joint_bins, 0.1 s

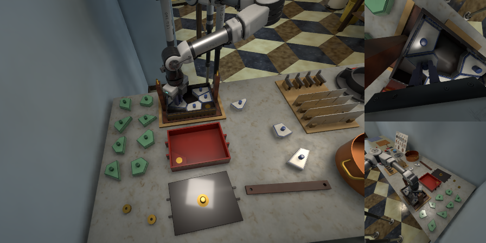R joints -38 93 102 119 93 77 53, 632 -149 56, 0 -1 -100, -71 70 -1, 16. Torso joints 665. Base. Camera 1134 -131 623, -56 -2 -83, 10 99 -9

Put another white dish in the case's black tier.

128 128 128 128 128 128 128 67 128 128 128 128
